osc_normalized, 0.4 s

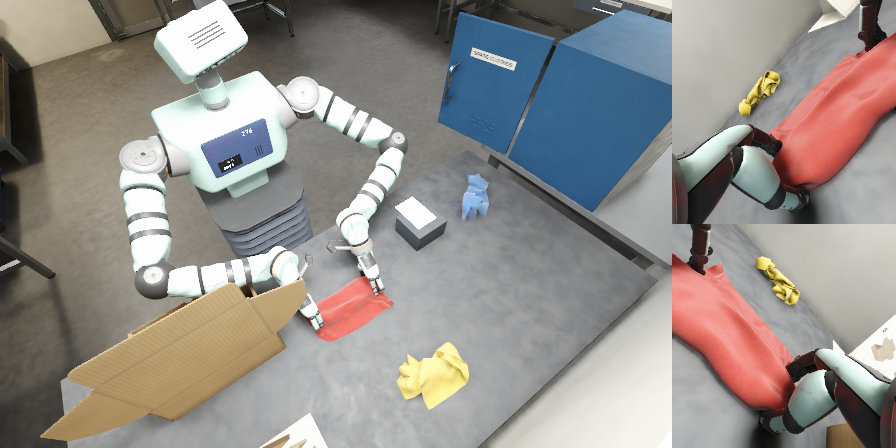R 502 -50 12, 0 0 -100, 100 -1 0, 45, tips 13 13 105, 17 72 105, 3 69 105. L 506 146 13, 1 0 -100, -100 1 -1, 54, tips 13 -11 105, 17 -80 107, 4 -76 105. Base. Camera 884 -138 925, -54 28 -79, 54 84 -7

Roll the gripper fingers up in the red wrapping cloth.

[0.000, 0.000, 0.000, 0.000, 0.000, 0.000, -0.51, 0.000, -0.061, 0.001, 0.000, 0.019, -0.004, 0.000, 0.051, -0.001, 0.000, 0.000, 0.000, 0.000, 0.000, 0.000, -0.07, -0.002, 0.002, 0.000, 0.001, 0.015, -0.004, 0.000, 0.023, 0.000, 0.000, 0.000, 0.000]
